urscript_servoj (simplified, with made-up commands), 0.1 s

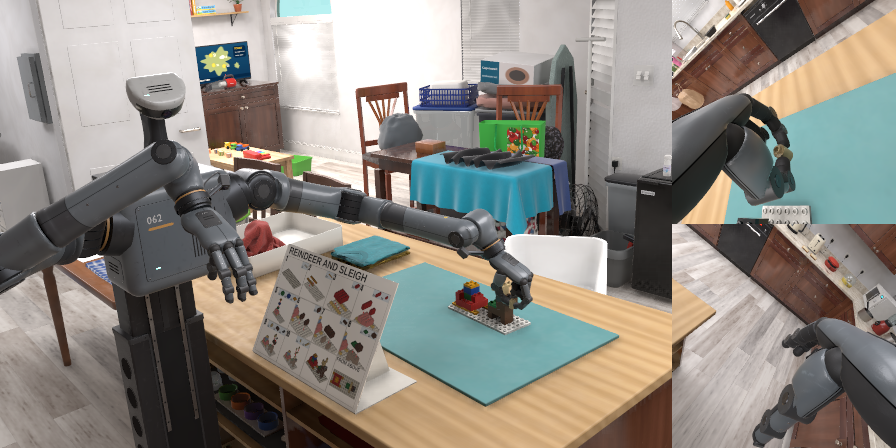R joints 75 67 -39 115 -108 97 -121, 495 -103 408, 0 0 -100, 100 0 0, 96, tips 17 -13 122, 29 106 123, 6 107 125, -18 107 121. L joints 4 70 -4 77 65 -49 8, 537 650 114, -1 0 -100, -96 -26 1, 3, tips 16 -32 107, 25 -57 109, 6 -45 63, -14 -43 56. Torso joints 757. Base. Camera 1529 -655 862, -75 58 -30, 63 77 -8
right: servoj([1.3114, 1.1672, -0.6832, 2.0008, -1.8783, 1.6891, -2.1200])
right: rq_move(0)
right: set_thumb([0.017, -0.013, 0.122])
right: set_index([0.029, 0.106, 0.123])
right: set_middle([0.006, 0.107, 0.125])
right: set_ring([-0.018, 0.107, 0.121])
left: servoj([0.0662, 1.2145, -0.0668, 1.3461, 1.1401, -0.8576, 0.1312])
left: rq_move(247)
left: set_thumb([0.016, -0.032, 0.107])
left: set_index([0.025, -0.057, 0.109])
left: set_middle([0.006, -0.045, 0.063])
left: set_ring([-0.014, -0.043, 0.056])
set_torso([0.757])
set_base([0.000, 0.000, 0.0000])

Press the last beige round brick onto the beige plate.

right: servoj([1.3137, 1.1663, -0.6831, 1.9993, -1.8780, 1.6908, -2.1205])
left: servoj([-0.0239, 1.2871, 0.0318, 1.3444, 1.2303, -0.8802, 0.1005])
left: rq_move(254)
left: set_thumb([0.020, -0.047, 0.100])
left: set_index([0.024, -0.041, 0.099])
left: set_ring([-0.013, -0.043, 0.056])
set_torso([0.756])
set_base([0.000, 0.000, 0.0002])
